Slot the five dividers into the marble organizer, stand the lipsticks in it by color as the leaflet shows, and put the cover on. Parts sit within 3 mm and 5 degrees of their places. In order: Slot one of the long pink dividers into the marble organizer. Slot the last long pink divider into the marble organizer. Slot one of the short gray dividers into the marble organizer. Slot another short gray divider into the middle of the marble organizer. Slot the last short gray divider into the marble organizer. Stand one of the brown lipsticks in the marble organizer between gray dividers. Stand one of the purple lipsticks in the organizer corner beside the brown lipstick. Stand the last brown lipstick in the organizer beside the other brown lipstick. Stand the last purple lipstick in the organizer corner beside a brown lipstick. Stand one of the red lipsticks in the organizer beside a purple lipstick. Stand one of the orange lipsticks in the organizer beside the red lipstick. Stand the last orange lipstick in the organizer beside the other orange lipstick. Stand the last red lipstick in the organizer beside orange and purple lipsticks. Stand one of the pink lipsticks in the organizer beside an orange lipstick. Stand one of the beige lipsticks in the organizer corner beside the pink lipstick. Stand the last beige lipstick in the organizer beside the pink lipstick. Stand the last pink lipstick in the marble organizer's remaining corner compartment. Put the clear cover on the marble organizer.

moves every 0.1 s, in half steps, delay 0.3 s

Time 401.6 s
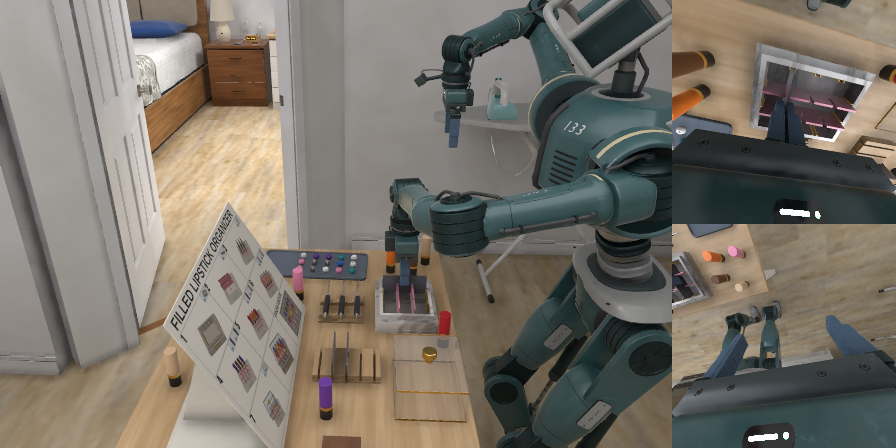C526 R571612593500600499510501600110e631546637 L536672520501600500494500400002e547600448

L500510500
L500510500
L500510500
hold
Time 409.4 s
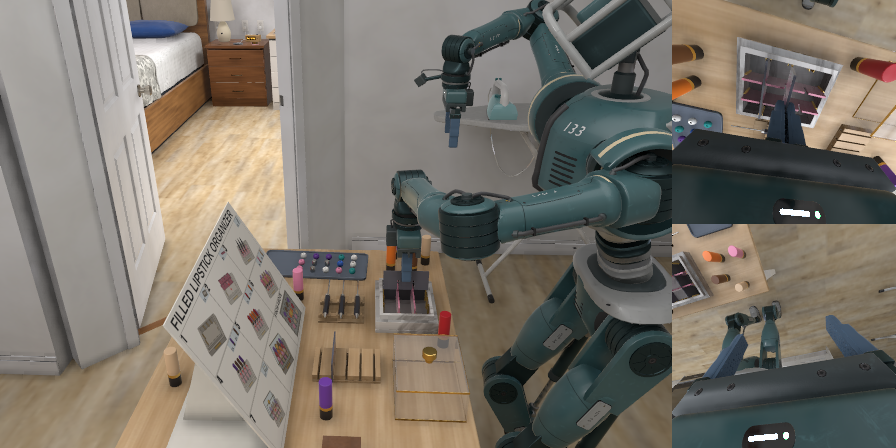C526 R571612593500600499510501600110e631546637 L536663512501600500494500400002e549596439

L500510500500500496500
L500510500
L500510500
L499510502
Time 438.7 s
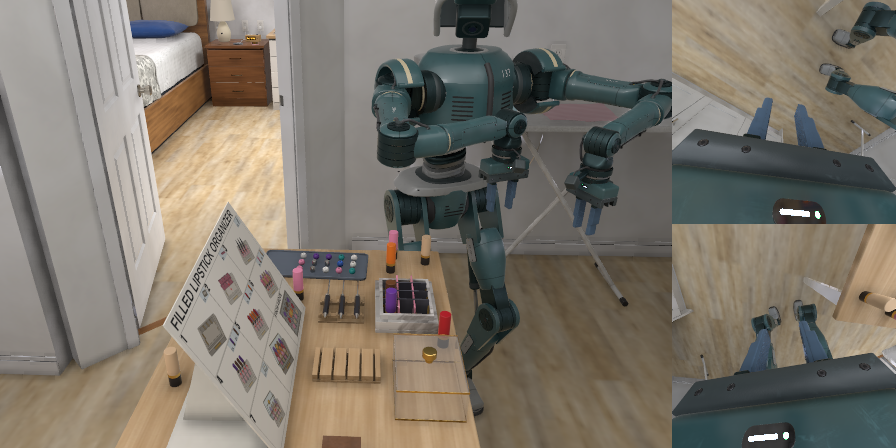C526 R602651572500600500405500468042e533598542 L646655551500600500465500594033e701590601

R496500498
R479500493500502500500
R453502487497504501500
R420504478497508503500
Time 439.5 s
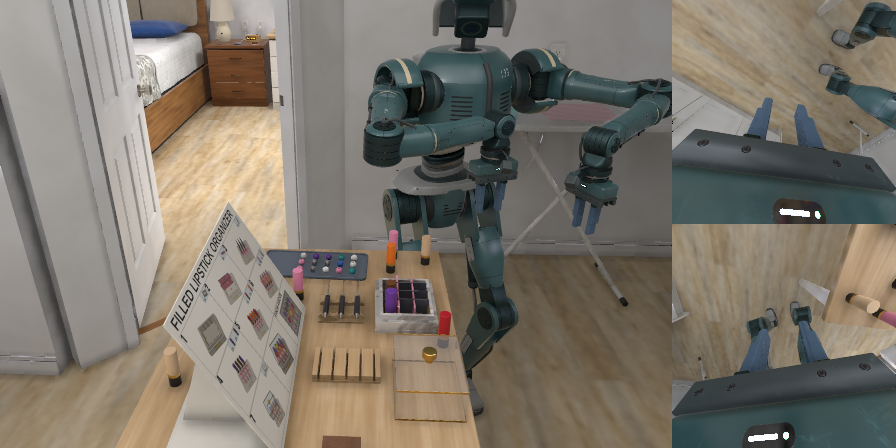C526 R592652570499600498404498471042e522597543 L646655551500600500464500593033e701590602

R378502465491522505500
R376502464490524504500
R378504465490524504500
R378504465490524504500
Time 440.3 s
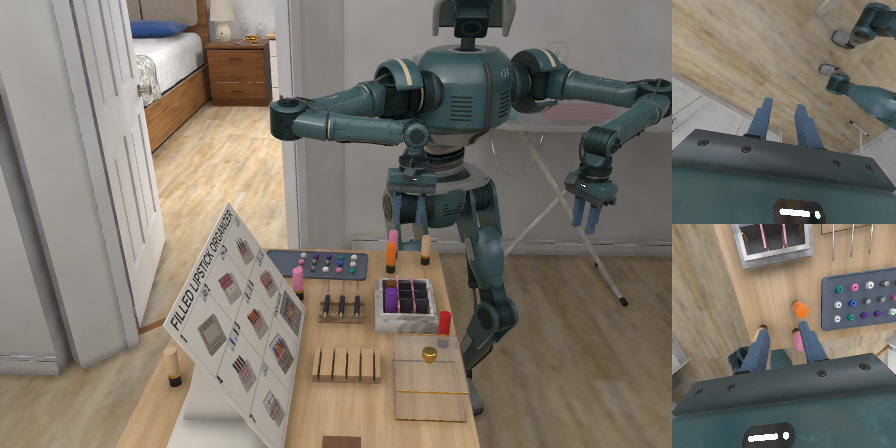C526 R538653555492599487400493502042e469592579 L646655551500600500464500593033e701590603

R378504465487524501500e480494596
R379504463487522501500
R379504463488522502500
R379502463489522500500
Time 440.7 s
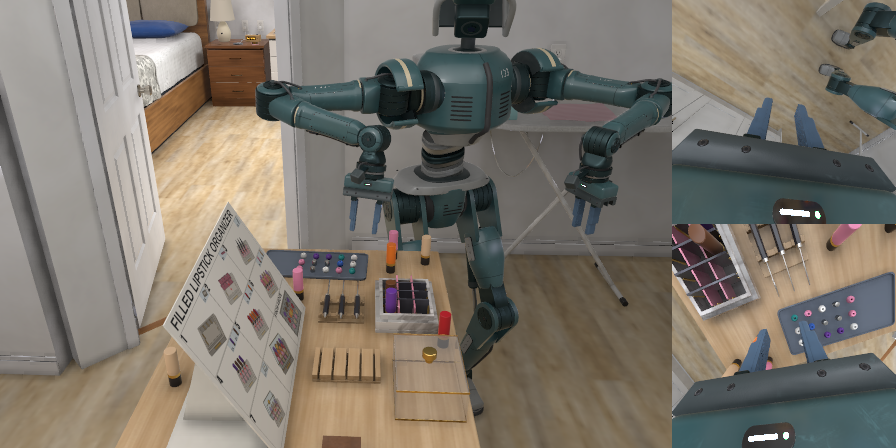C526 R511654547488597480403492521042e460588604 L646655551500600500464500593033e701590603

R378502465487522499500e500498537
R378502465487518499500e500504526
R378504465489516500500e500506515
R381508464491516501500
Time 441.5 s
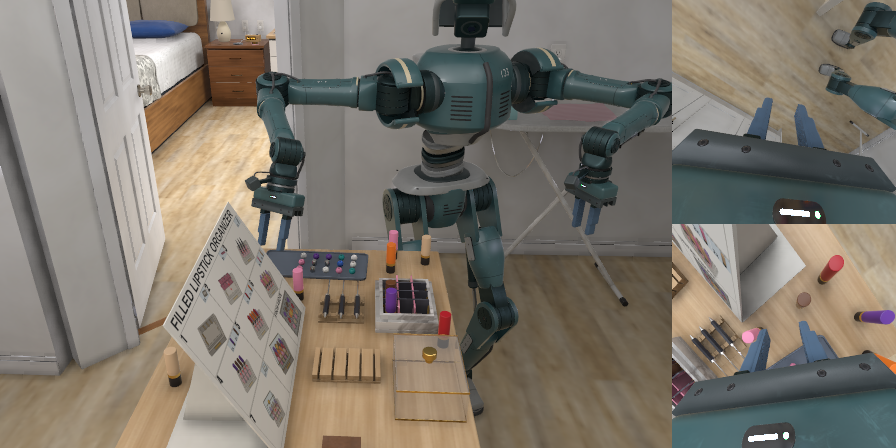C526 R458656532480593469413498550042e458587621 L646655551500600500464500593033e700590602

hold
hold
hold
hold
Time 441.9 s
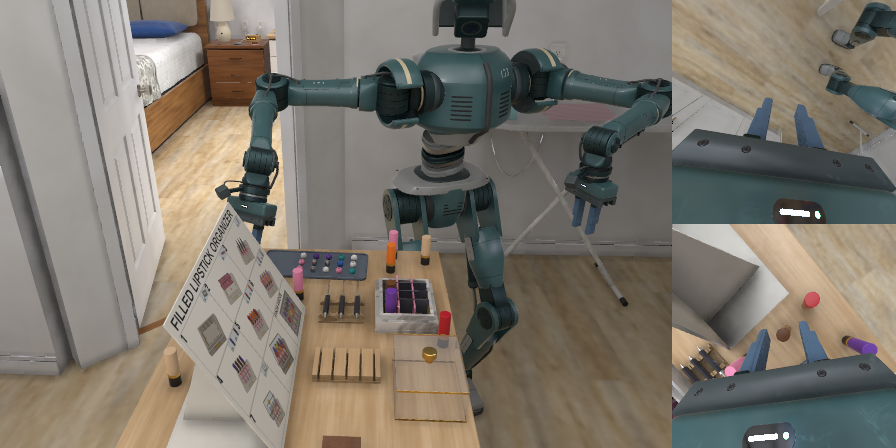C526 R445659528479592467415500553042e458587618 L646655551500600500464500593033e701590603

R504486500
R506474500
R508494501e500504506
R508520501498502499500e500508496
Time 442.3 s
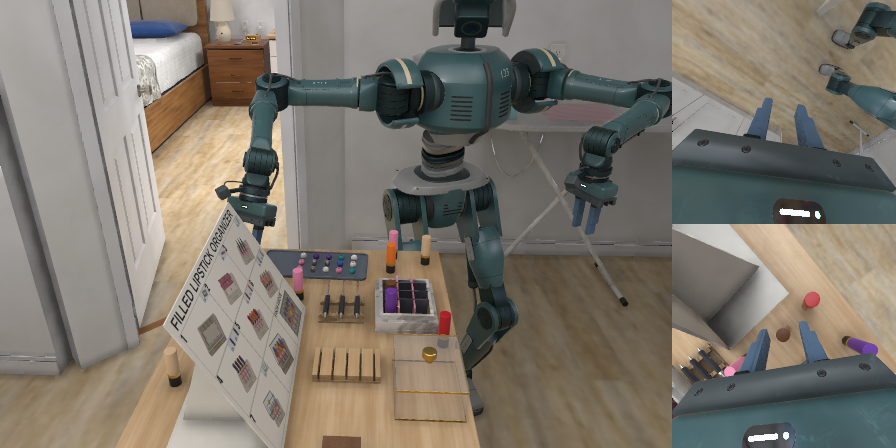C526 R445659528479592467415500553042e458587618 L646655551500600500464500593033e700590602

R504520500
R500508500500500500500
hold
R500500500
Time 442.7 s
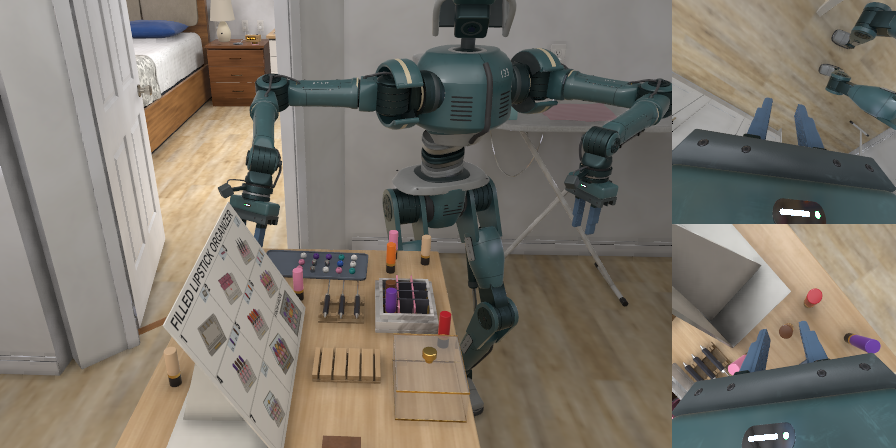C526 R447659528479592467416500554042e458587619 L646655551500600500464500593033e701590603

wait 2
R500512500
R500526500
R500538500
R500544500500500500489
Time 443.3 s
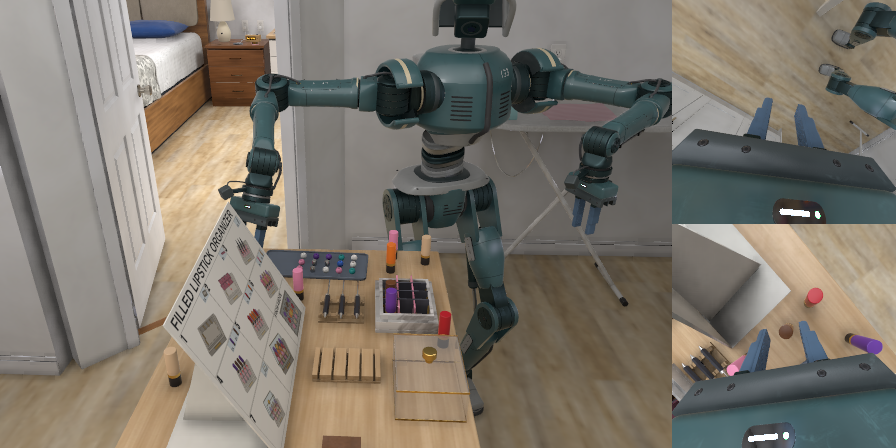C526 R447660528479592467416500554042e458587619 L646655551500600500464500593033e700590602

R500536500
R500524500
R500512500
R500504500
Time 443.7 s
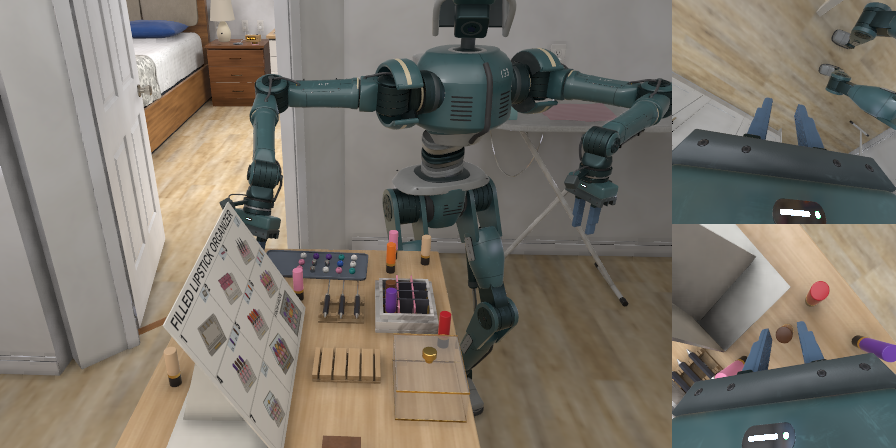C526 R447668528479592467416500554032e458587616 L646655551500600500464500593033e701590603

hold
R500500500500500500482
R500500500
hold
hold
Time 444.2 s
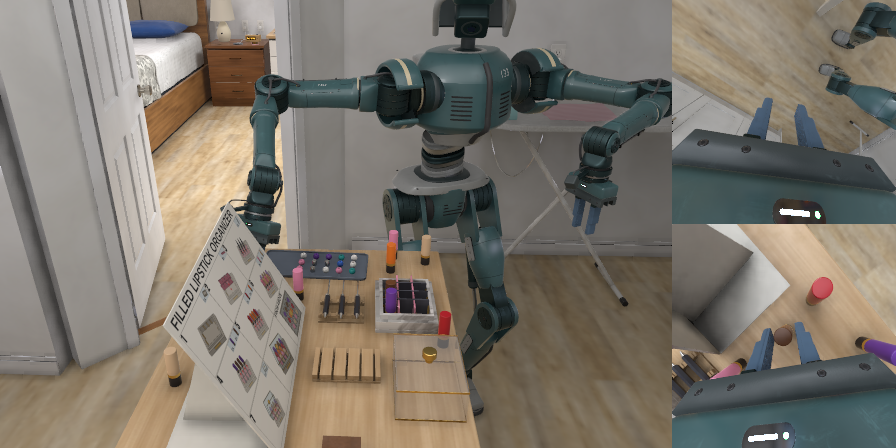C526 R447671528479592467416500554031e458587615 L646655551500600500464500593033e701590603

hold
hold
R500480500
R502454501e499504519
R511422500500498500500e500500526
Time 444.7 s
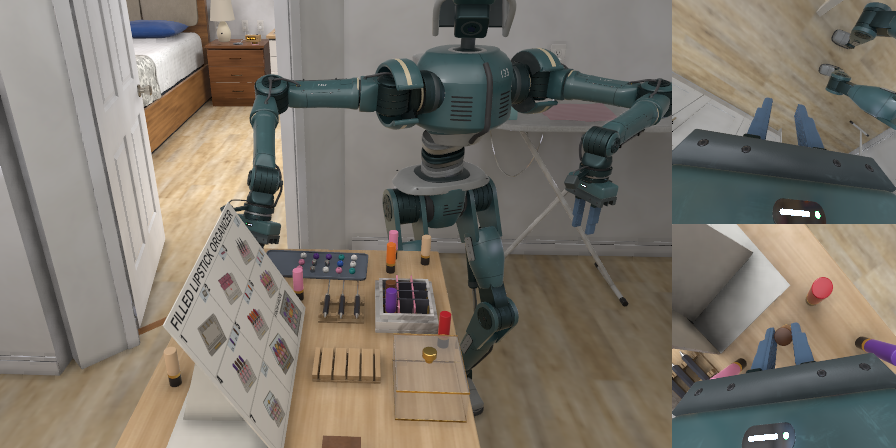C526 R447671528479592467416500554022e458587615 L646655551500600500464500593033e701590602

R523400497500496500500e500498526
R552404493502492501500e501498509
R581420488502490501500e500498494
R603450482500486500500e500500478
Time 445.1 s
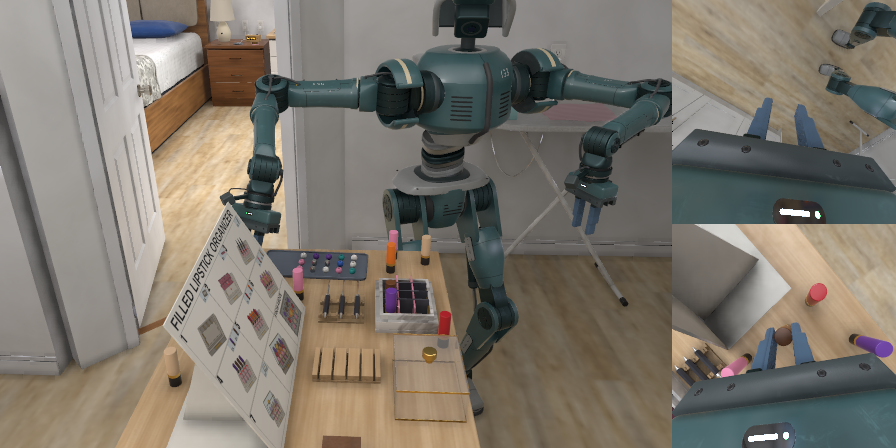C526 R448661528479592467415500553022e458587619 L646655551500600500464500593033e700590602

R616476481501484498500e501506461
R622492481501482498500
R622500481500482500500
R622502481500482500500
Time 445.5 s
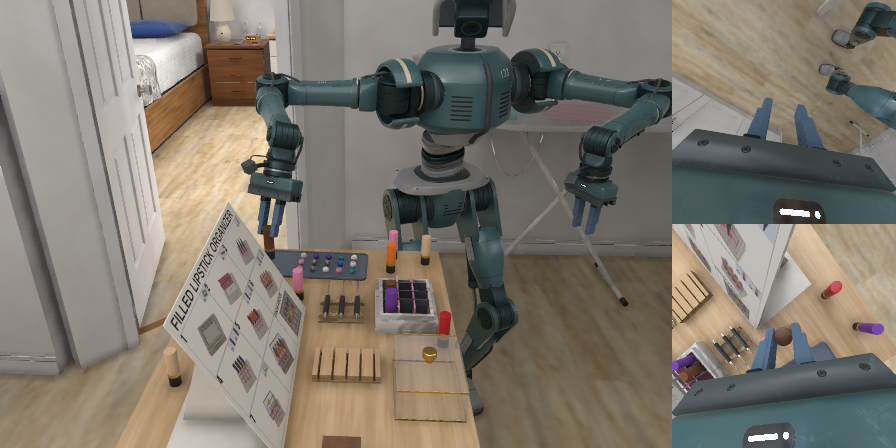C526 R464644526482592466412500547022e458587618 L646655551500600500464500593033e700590602

R623500479500482500500
R622500481500482500500
R621502480500484500500
R618504482500486500500
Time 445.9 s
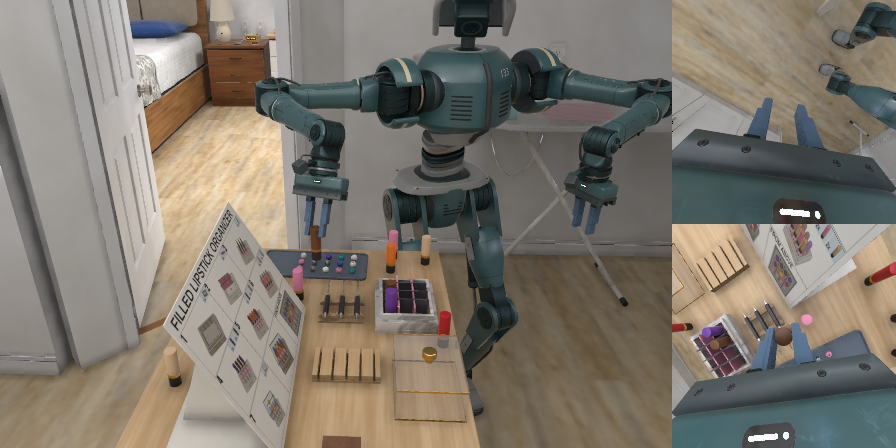C526 R490643521486592464406500535022e459588606 L646655551500600500464500593033e700590602

R611508483498488499500
R581516488498492499500
R546522493
R519516497
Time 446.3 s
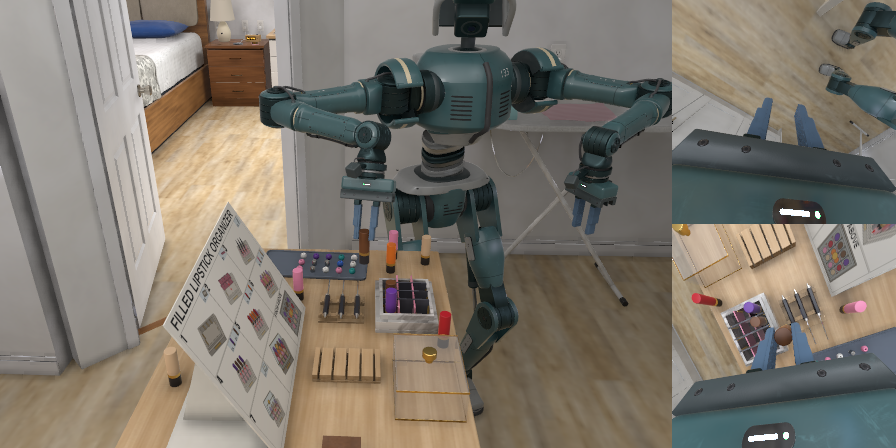C526 R517643517490592463403499523022e465589587 L646655551500600500464500593033e700590602

R504506500
hold
R500500500
hold
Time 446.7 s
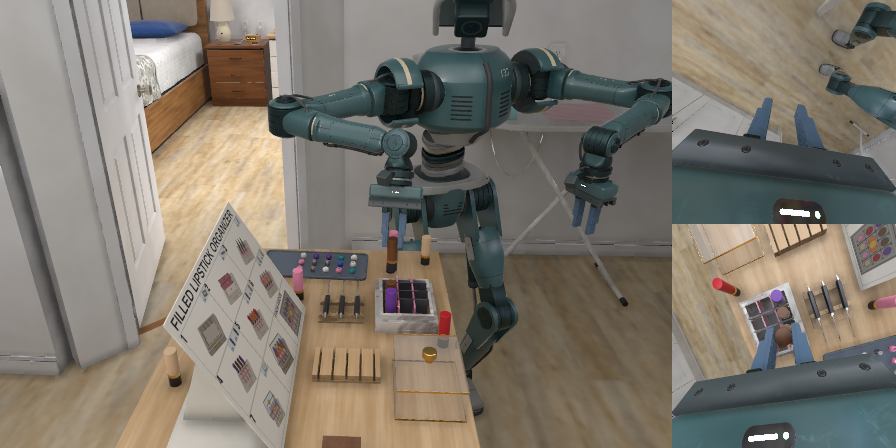C526 R529647515492592462402500520022e470592577 L646655551500600500464500593033e700590602

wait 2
R496522498
R494548498500498500500
R496572498
R501584498
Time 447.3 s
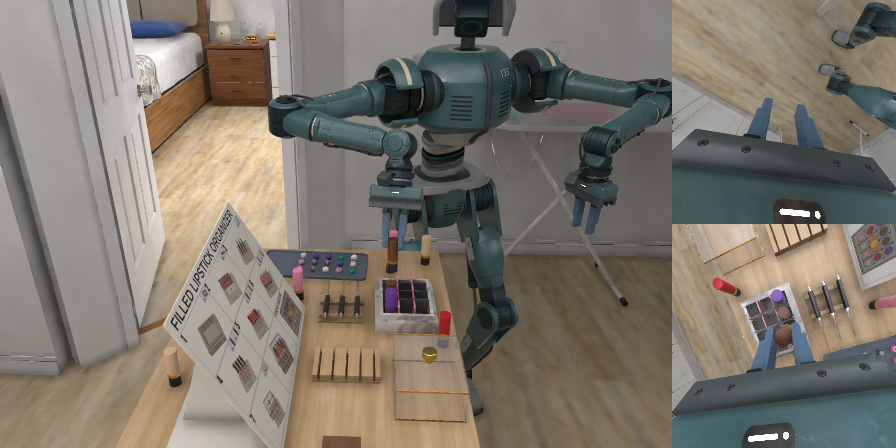C526 R529648515492592461402500520022e470592577 L646655551500600500464500593033e700590602

R502572501
R500552500
R500528500
R500512500502500501511
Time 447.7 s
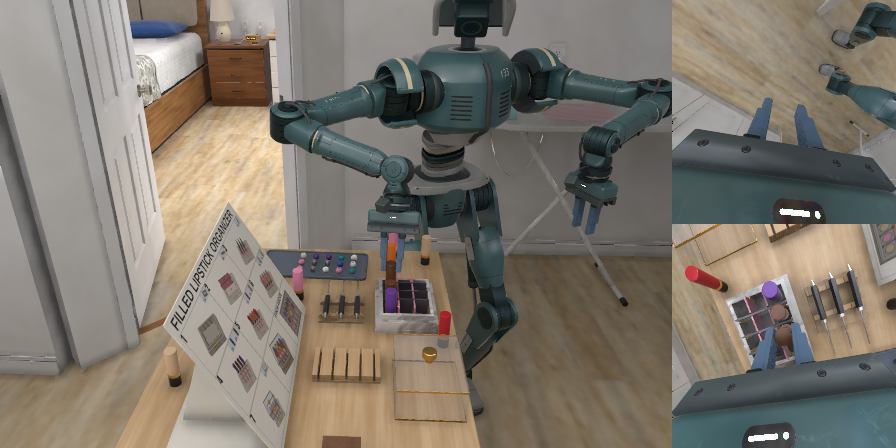C526 R529664515492592462402500519022e471595576 L646655551500600500464500593033e700590602

hold
R500500500500500500500
hold
hold
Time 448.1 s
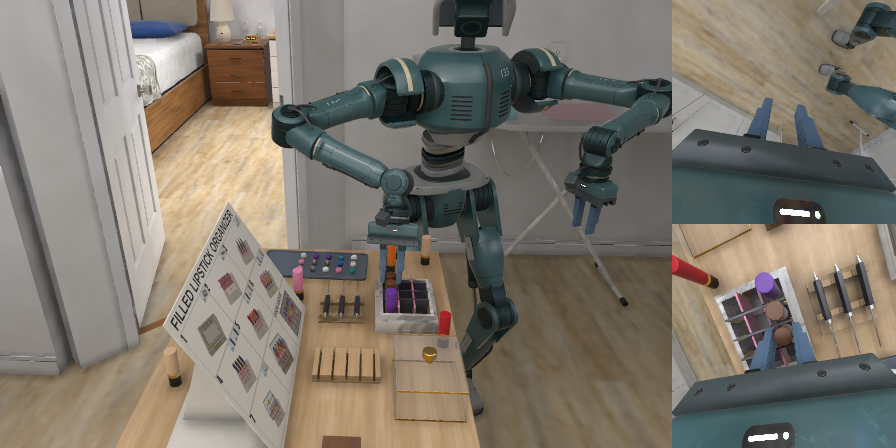C526 R528669515492592462402499519029e472597575 L646655551500600500464500593033e700590602

hold
hold
R500500500500500500480
hold
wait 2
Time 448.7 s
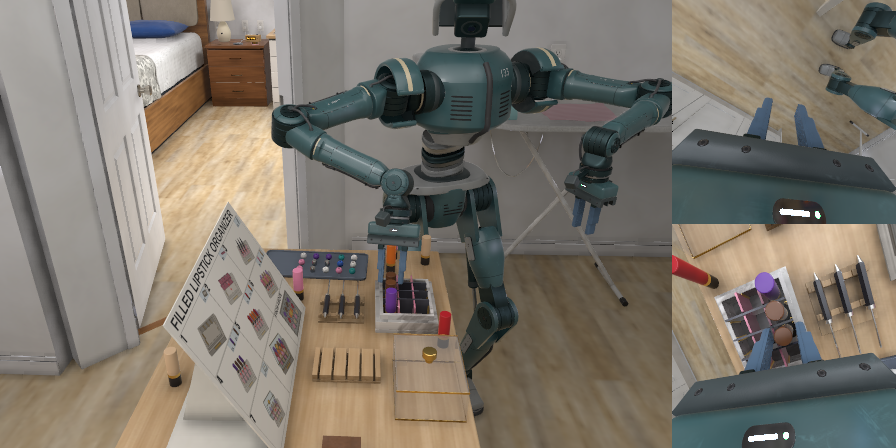C526 R528669515492592462402500519033e472597575 L646655551500600500464500593033e700590602

hold
R501498498
hold
R499498502
R498498506
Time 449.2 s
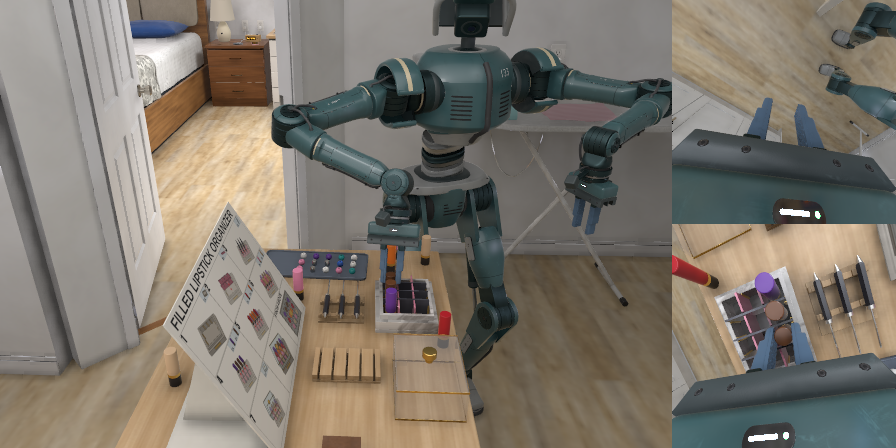C526 R528669515492592462402500519022e472597575 L646655551500600500464500593033e700590602

R498500504
R500504500500500500511
R500504500
hold
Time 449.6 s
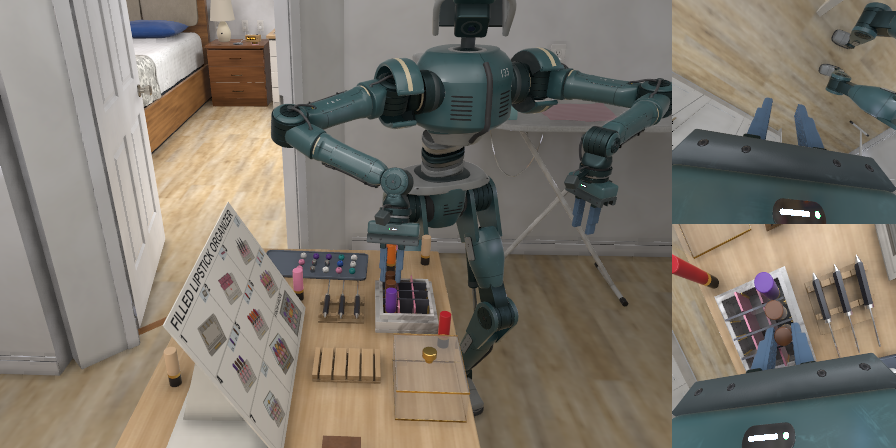C526 R528669515492592462402500519022e472596576 L646655551500600500464500593033e700590602

hold
hold
hold
R500480500
R497454501
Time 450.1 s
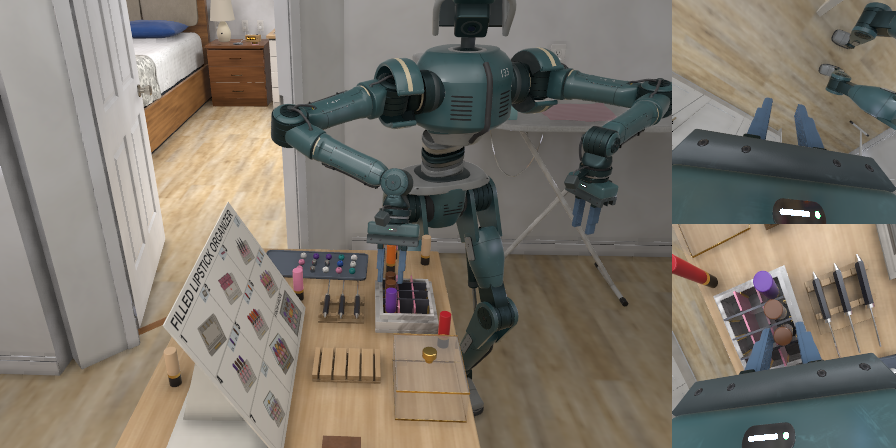C526 R528669515492592462402500519033e472596576 L646655551500600500464500593033e700590602

R487426505500502500500
R469412511501504498510
R438424524503510499500
R411446537503518499500
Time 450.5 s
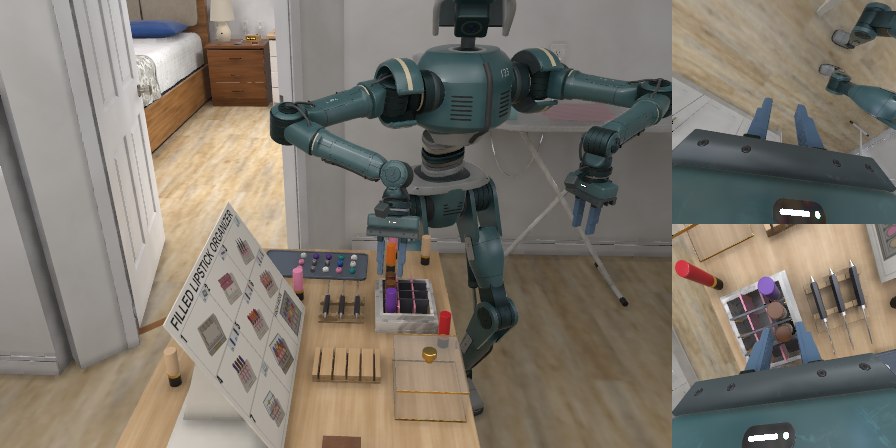C526 R528662515492592462402500519033e471595577 L646655551500600500464500593033e700590602

R396470543503524497500e459480594
R388488545505528498500e467488595
R386498546505532498500e477490592
R386502546503534497500e484492591
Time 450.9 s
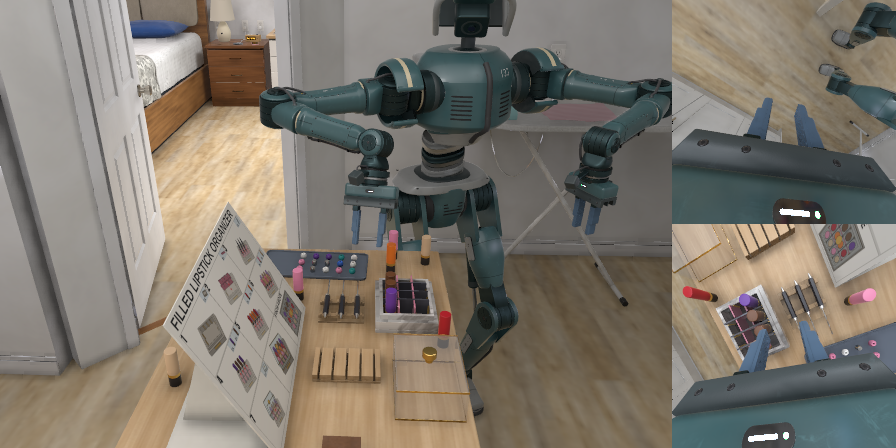C526 R513647522490593464404501529043e464589589 L646655551500600500464500593033e700590602

R386502546503534499500
R386502546504536500500
R384500545504536500500
R387500544502536501500e503496562
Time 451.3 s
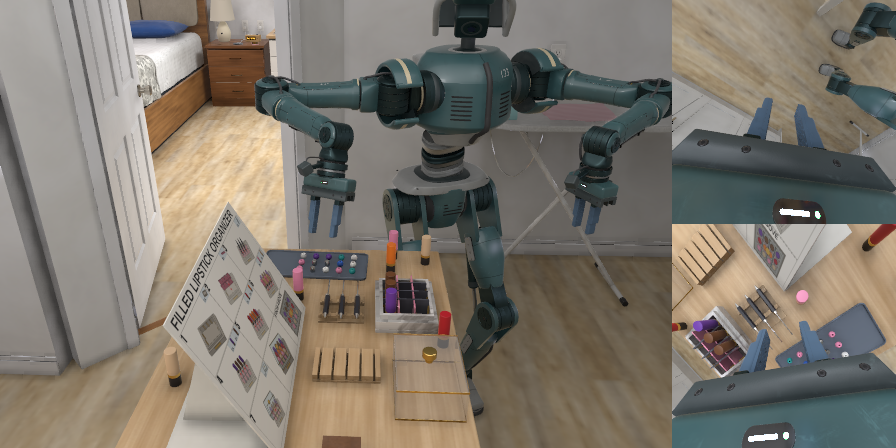C526 R488647532484594470414502551043e459587611 L646655551500600500464500593033e701590603

R386500546500534500500e505500561
R386502546499532502500e507498552
R386504546501530503500e506496537
R389512543501526503500e506496528
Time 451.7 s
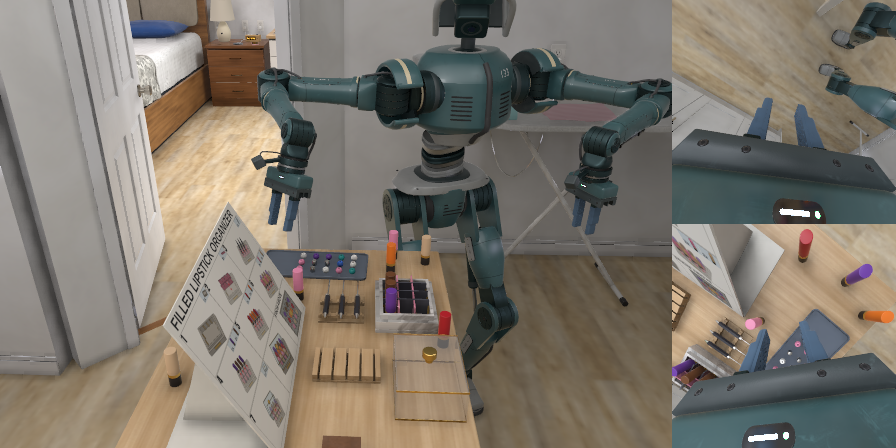C526 R463647542477595477431501572043e458585626 L646655551500600500464500593033e701590603

R397532540499520502500e504502521
R415550534499514502500e502510512
R446554521499508502500
R480548507
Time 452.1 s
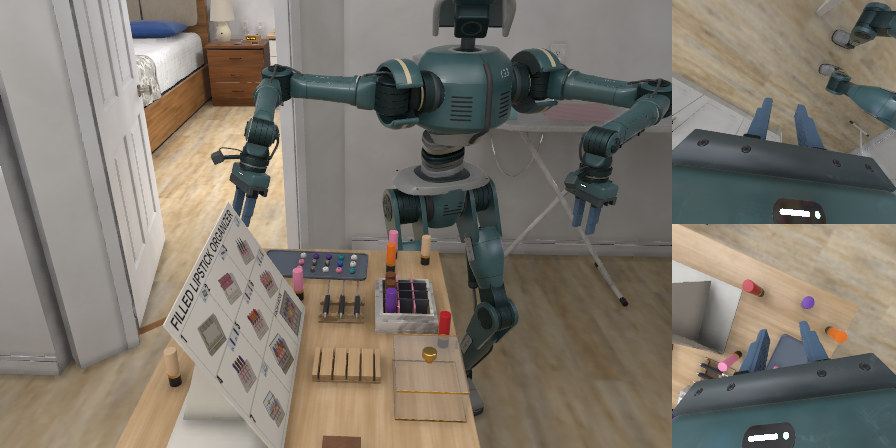C526 R438649552472594483447500585043e460585635 L646655551500600500464500593033e701590603

R497526501
R500508500
hold
hold
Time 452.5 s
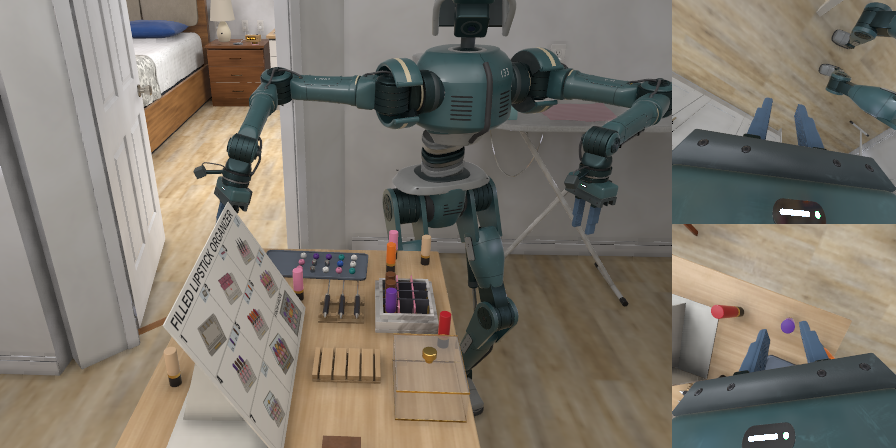C526 R428659556470594484451500587043e460586636 L646655551500600500464500593033e701590603

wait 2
R494510500
R489524500
R491536501
R496542500500500500489
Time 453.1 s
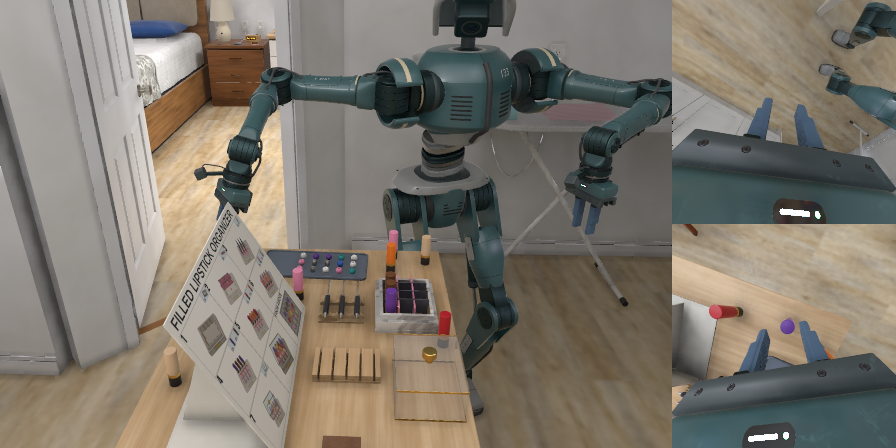C526 R428660556470594484451500587043e460586636 L646655551500600500464500593033e700590602

R497538501e498512490
R500526500
R500512500
hold
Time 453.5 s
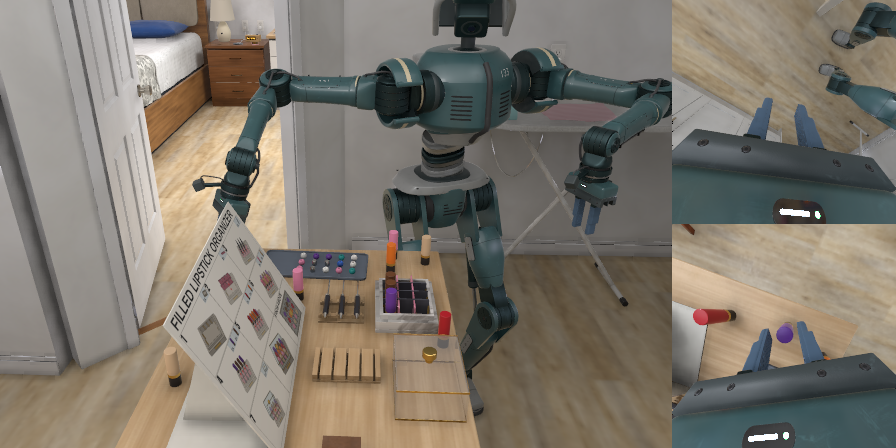C526 R426668556470594484452499587033e459587633 L646655551500600500464500593033e700590602

hold
R500502500500500500481
hold
hold
hold
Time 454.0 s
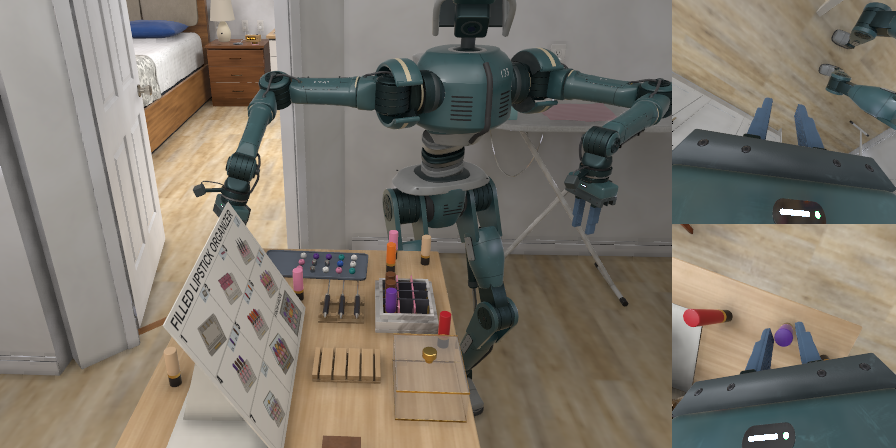C526 R426670556470594484452500587032e459588632 L646655551500600500464500593033e700590602

hold
hold
R500480500
R502454501
R509424499e505488524
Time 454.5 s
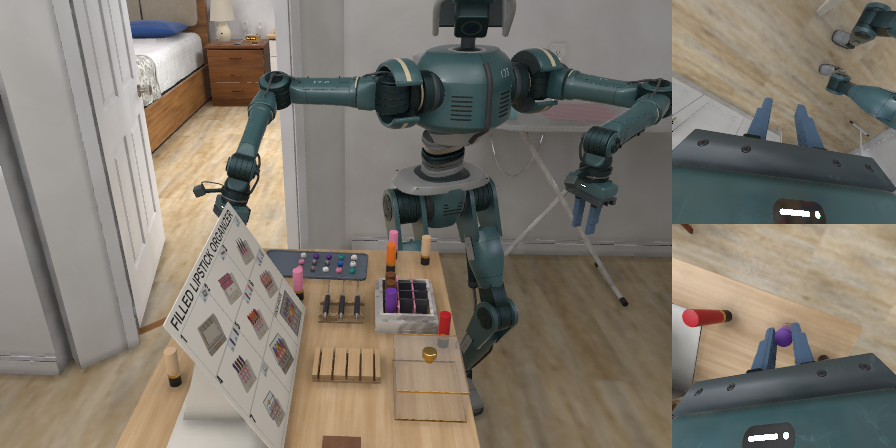C526 R426670556470594484452500587022e459588632 L646655551500600500464500593033e700590602

R522404494500496500500e505490524
R547406485501490498500
R575422477501484498500
R597450469503478499500
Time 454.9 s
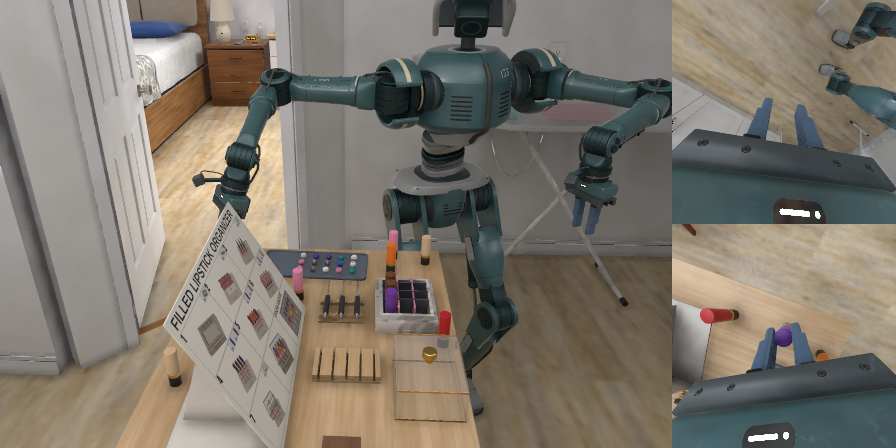C526 R427661556470594483452500587022e460587635 L646655551500600500464500593033e700590602

R610474465503476499500e496498479
R615492463503474499500e493504469
R615498463501472498500e493506458
R615500463501470498500e493506449
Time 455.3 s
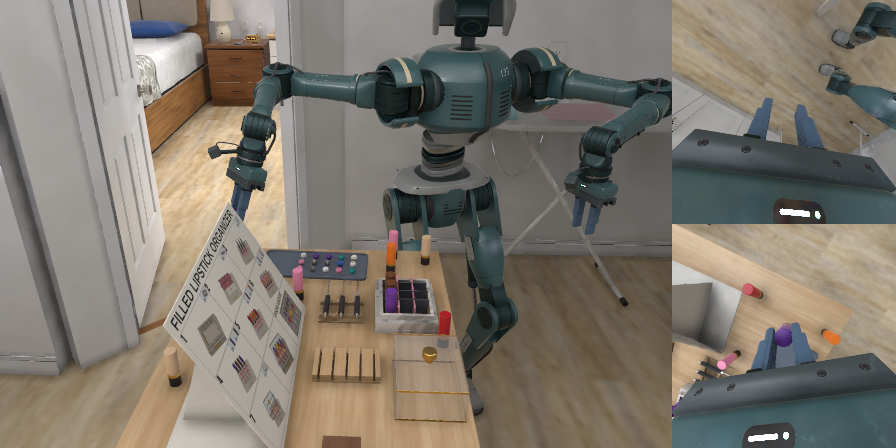C526 R442644551473594481442500581022e460583637 L646655551500600500464500593033e700590602

R617500464501468498500e493506448
R617500464501468498500e495506438
R616502466500468500500e499510428
R616498461498470499500e500510420
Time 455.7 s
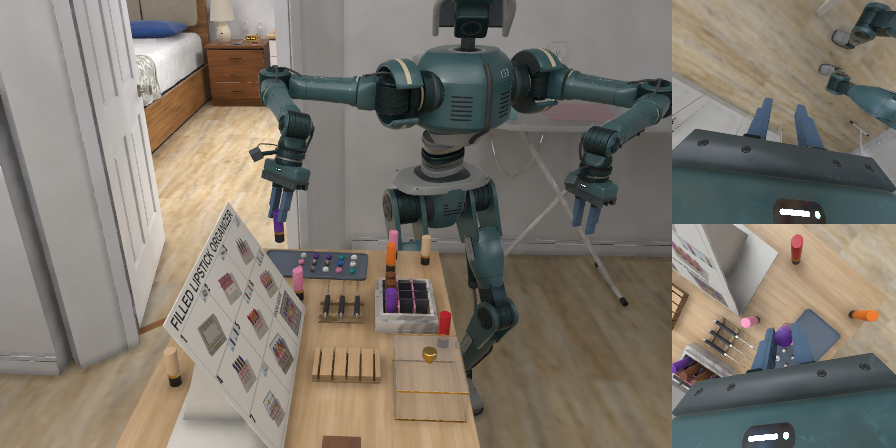C526 R467643543478595477426499568022e459585628 L646655551500600500464500593033e700590602

R615500463498470499500e509514411
R615498463497472501500
R614502465497476501500
R612504464497480501500
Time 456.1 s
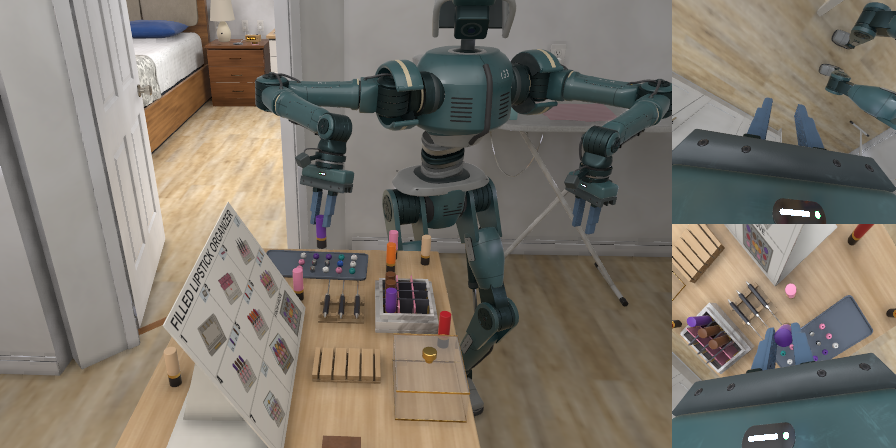C526 R493643535484595472412500548022e458586612 L646655551500600500464500593033e701590603

R602508467500482500500
R575516477498488499500
R542522487
R518516494
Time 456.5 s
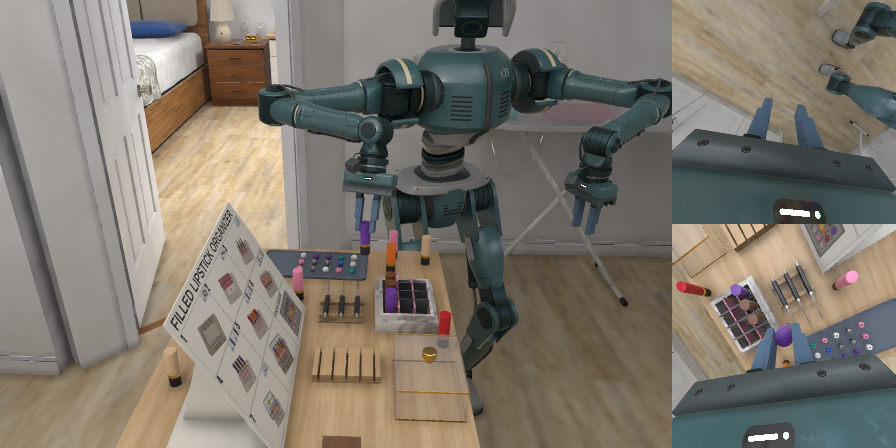C526 R518644527489594468405499531022e464589590 L646655551500600500464500593033e700590602

hold
hold
hold
hold
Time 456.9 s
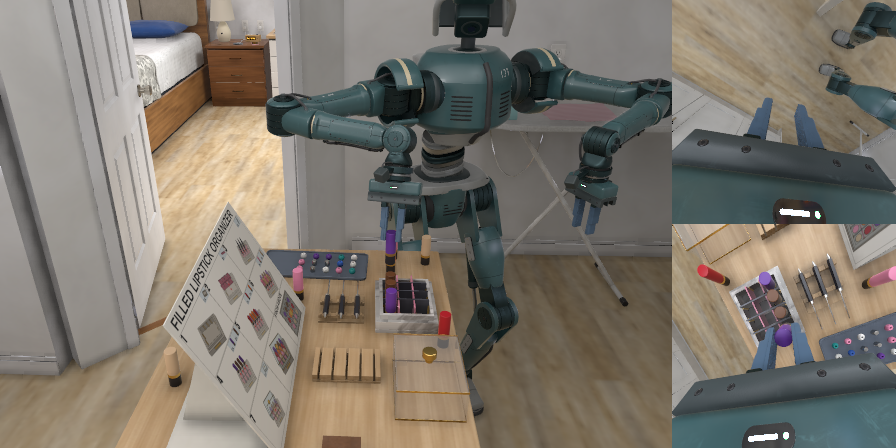C526 R529647523491594467404500526022e469591579 L646655551500600500464500593033e700590602

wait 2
R500522500
R498548499
R498572499502498501500
R500582500
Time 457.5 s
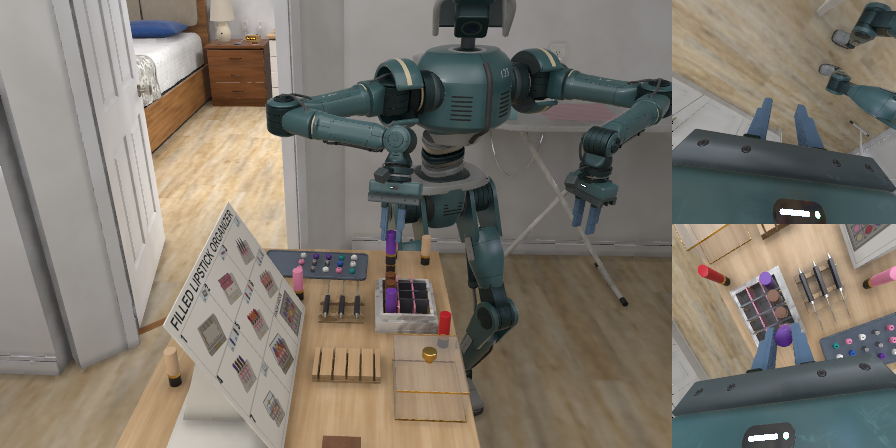C526 R529648523491594467404500526022e469591580 L646655551500600500464500593033e700590602

R500572500
R499552502
R499528502
R502512501500500500512
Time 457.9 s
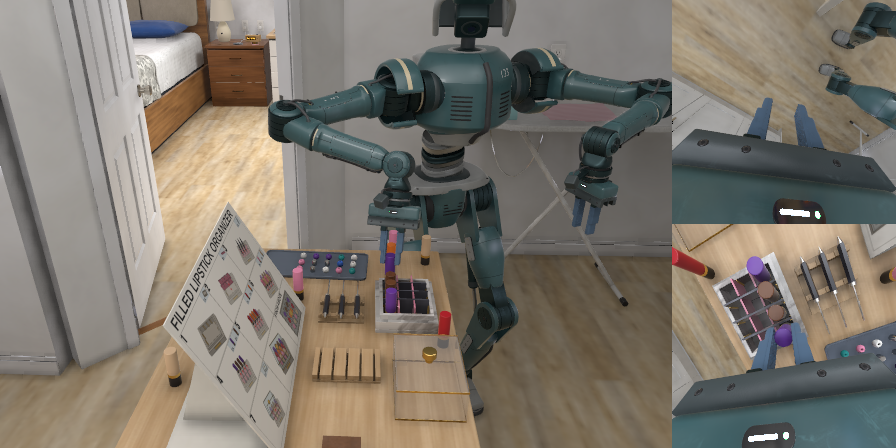C526 R529664523491594468403499526022e470594578 L646655551500600500464500593033e700590602

hold
R500500500
hold
hold
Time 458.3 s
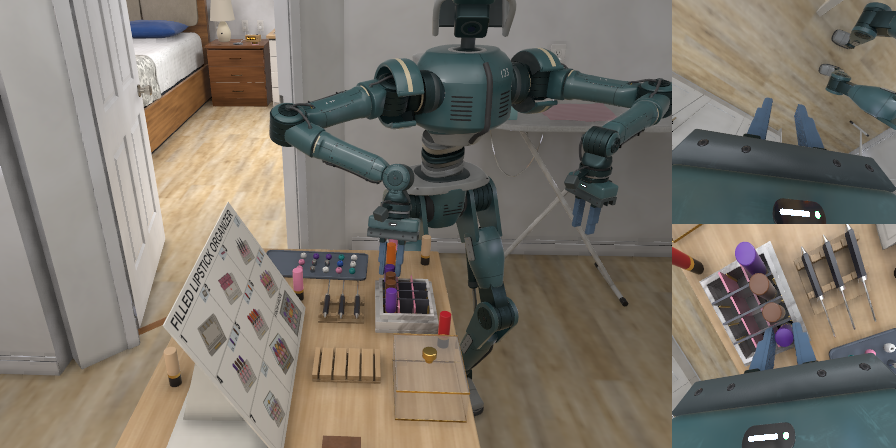C526 R529669523491594468403499526030e471596577 L646655551500600500464500593033e700590602

hold
R500482500
R501460498
R506436490501502498500
R515424474503506497509
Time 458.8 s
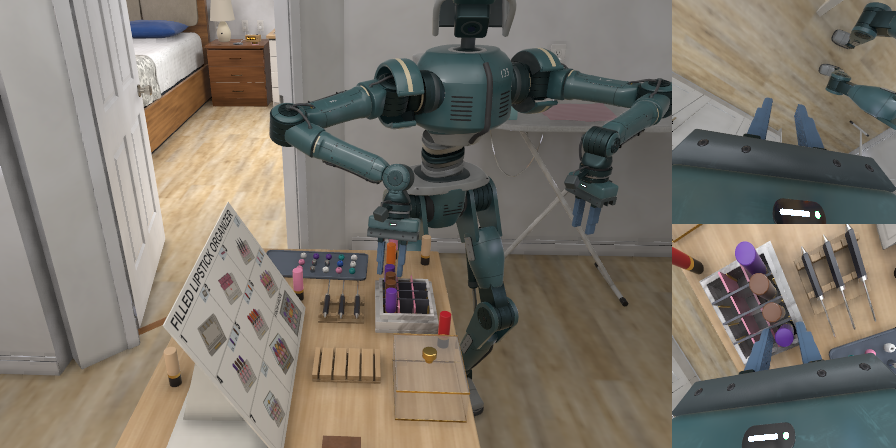C526 R529669523491594468403499526034e471596577 L646655551500600500464500593033e700590602

R528434447509518493500
R544452425516530487500e552496431
R553474414519538484500e570498421
R554490410521542485500
